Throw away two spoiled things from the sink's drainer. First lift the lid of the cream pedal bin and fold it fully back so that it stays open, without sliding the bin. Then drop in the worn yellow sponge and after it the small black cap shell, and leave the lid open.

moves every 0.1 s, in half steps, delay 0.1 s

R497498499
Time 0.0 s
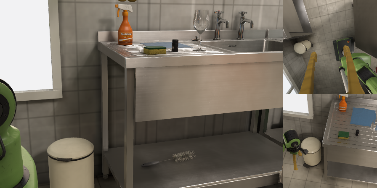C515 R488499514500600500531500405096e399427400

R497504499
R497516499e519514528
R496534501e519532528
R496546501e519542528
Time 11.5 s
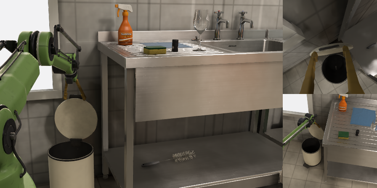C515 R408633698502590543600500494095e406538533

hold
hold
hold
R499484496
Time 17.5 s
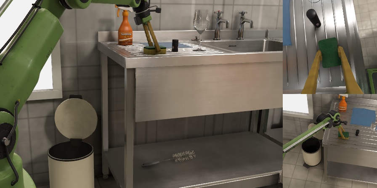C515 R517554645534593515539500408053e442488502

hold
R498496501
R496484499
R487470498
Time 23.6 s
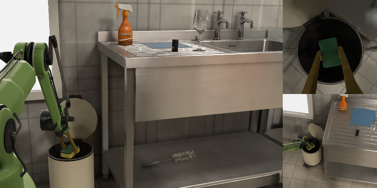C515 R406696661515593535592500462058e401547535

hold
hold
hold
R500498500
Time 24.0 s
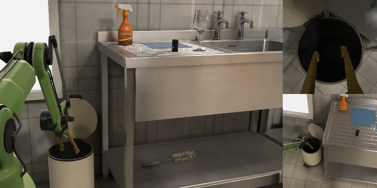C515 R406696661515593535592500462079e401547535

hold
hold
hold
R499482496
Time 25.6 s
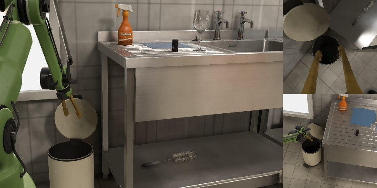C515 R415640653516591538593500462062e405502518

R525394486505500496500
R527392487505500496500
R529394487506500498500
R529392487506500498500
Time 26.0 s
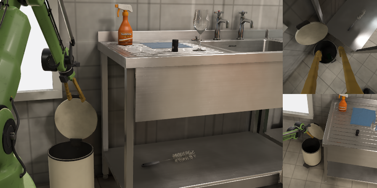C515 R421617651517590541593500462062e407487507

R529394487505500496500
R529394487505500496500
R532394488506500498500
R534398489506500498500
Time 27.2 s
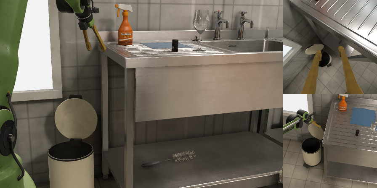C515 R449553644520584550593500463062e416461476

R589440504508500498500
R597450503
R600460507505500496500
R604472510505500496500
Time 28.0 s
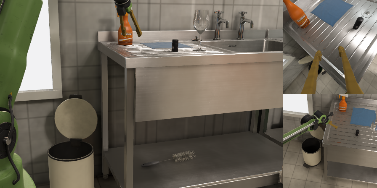C515 R495536649522580556593500463062e431464478

R609492513504500499500
R605494514
R607494513
R605498514501502497500
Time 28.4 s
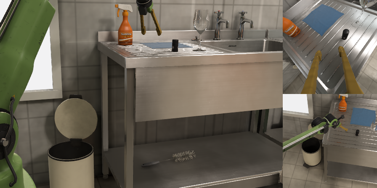C515 R516535651522579557593501463062e439470483

R596498512
R572498509
R548498506
R520496502
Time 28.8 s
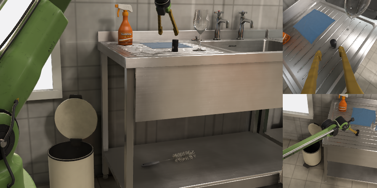C515 R534535654522579557593500463062e449479490

hold
hold
R497498499
R500500500
R508504504
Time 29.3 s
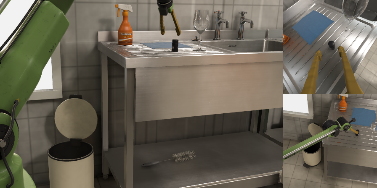C515 R536535654523579557593500463062e450480491

R517514514
R521532527
R522548537
R518548536
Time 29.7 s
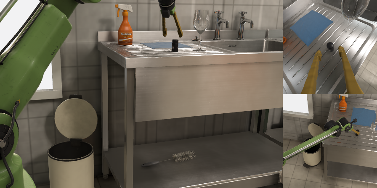C515 R539539657523579557593500463062e453485494

R513540529
R507530523
R505522517
R500510508
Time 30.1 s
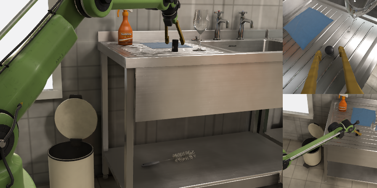C515 R543549665523579557593500463062e457496502

hold
hold
R497498499500500500464
hold
hold
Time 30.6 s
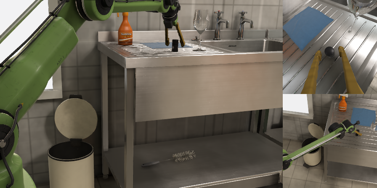C515 R543550665523579557593500463062e457496502

hold
hold
hold
hold
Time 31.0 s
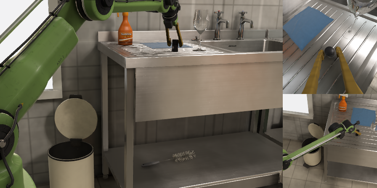C515 R543550665523579557593500463037e457496502

hold
R498494501
R495484497500500500495
R487470491
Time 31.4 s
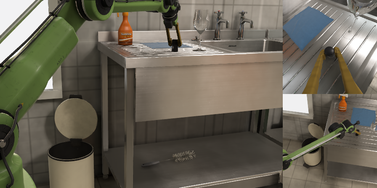C515 R543550665523579557593500463030e457496502

R468452485
R452442481
R453452483
R465472490
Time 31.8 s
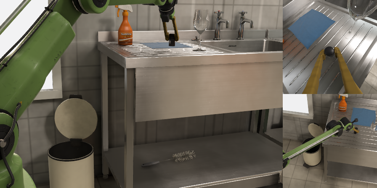C515 R537541663523579557593500463030e453489498

R480488496
hold
hold
hold
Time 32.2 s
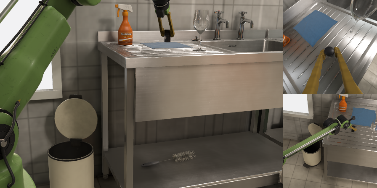C515 R533538661523579557593500463030e451485496

R484490495
R464482490
R433474485
R411472482
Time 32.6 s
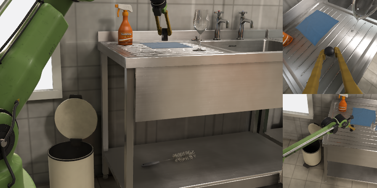C515 R528535660523579557593500463030e449483494

R390472477
R389480478
R387490480
R385494481
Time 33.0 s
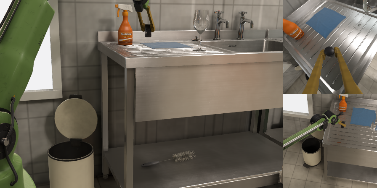C515 R503531655523578557593500462030e435469483

R386502483
R388512484
R386522485
R389528486
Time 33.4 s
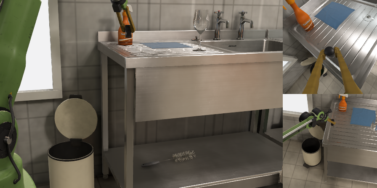C515 R482533651523578558593500463030e427463478

R395540491
R399550491
R406562495
R413574497
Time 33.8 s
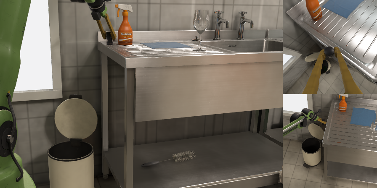C515 R460542649523578558593500462030e419460474

R425584500
R433590500
R442598503
R449602505
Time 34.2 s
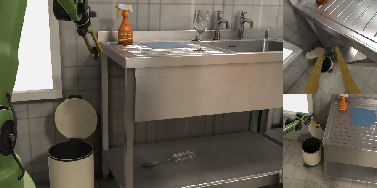C515 R444561649523578558593500463030e415462477

R456604505
R458604507
R460606506
R462606505
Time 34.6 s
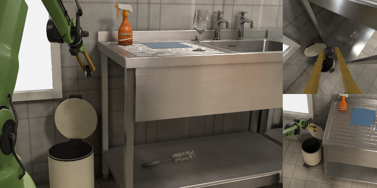C515 R435583650523578558593500463030e412468486

R463608507
R464606507
R464606507
R464604507
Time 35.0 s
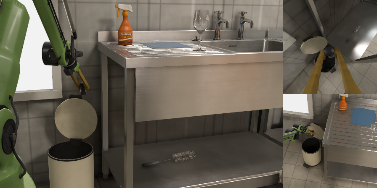C515 R428607652523578558593500463030e409477498

R463608507
R463606507
R463606507
R463604507
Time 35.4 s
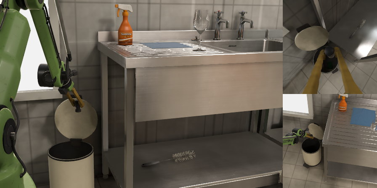C515 R420630653523578558593500463030e406490509

R463606509
R466606511
R468608510
R468606512
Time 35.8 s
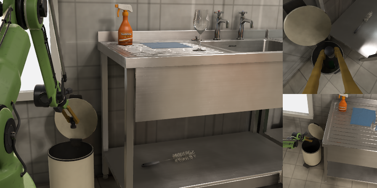C515 R413653655523579557593500463030e402506520

R471606515
R474608518
R483606520
R490598522
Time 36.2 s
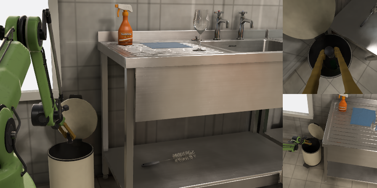C515 R407677659523579557593500463030e398525529

R495574518
R498548513500500500540
R500522506500500500540
R501506502500500500540
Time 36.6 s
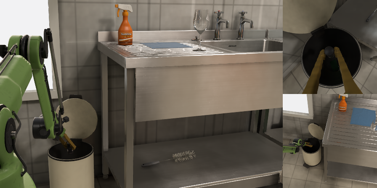C515 R407691662523579557593500463031e398541534

R499498498500500500540
R499498498500500500540
R498498501500500500540
R498498501500500500538
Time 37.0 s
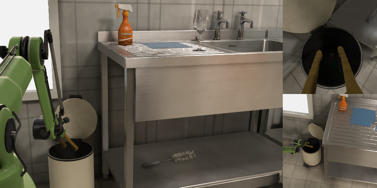C515 R407691662523579557593500463062e398542534

hold
hold
R500498500
hold
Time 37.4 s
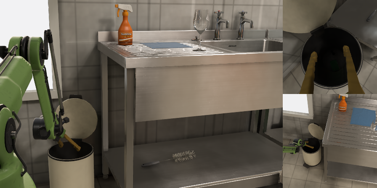C515 R407691662523579557593500463096e398542534

hold
hold
hold
hold
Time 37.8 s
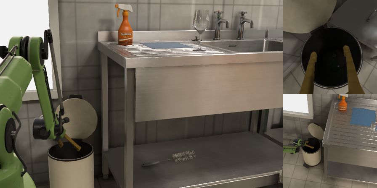C515 R407691662523579557593500463096e398542534

hold
hold
hold
hold
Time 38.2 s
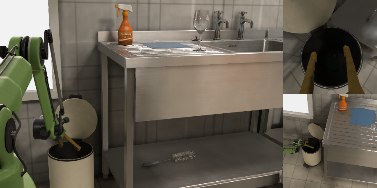C515 R407691662523579557593500463096e398542534

hold
hold
hold
hold
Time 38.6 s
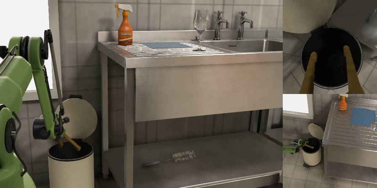C515 R407691662523579557593500463096e398542534

hold
hold
hold
hold
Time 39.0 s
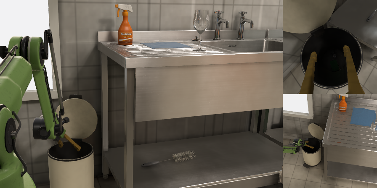C515 R407691662523579557593500463096e398542534

hold
hold
hold
hold
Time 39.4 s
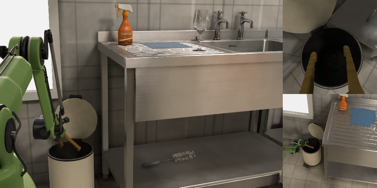C515 R407691662523579557593500463096e398542534

hold
hold
R496486495
R495468489
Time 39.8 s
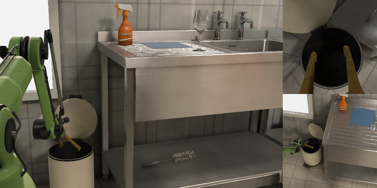C515 R407691662523579557593500463096e398542534

R491442478
R490424468
R487414458
R488412454
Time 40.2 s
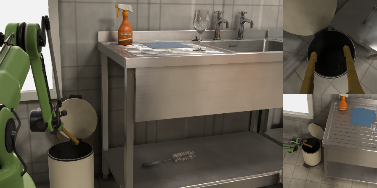C515 R405678657523579557593500463096e397531531

R487414450
R488424449
R490446461
R492464473
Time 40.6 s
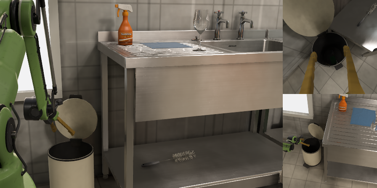C515 R403661646523579557593500463096e396512523

R495484489
hold
R500500500
hold
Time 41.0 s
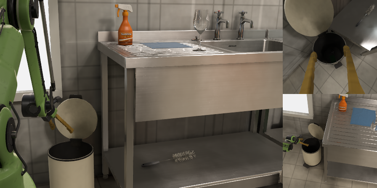C515 R402658644523579557593500463096e395507520

hold
hold
hold
hold
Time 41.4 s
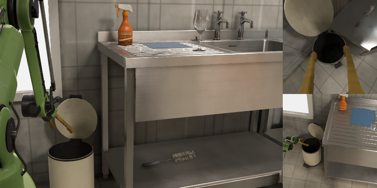C515 R402658644523579557593500463096e395507520

hold
hold
hold
hold
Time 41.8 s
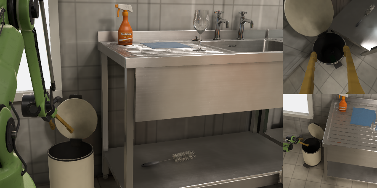C515 R402658644523579557593500463096e395507520

done
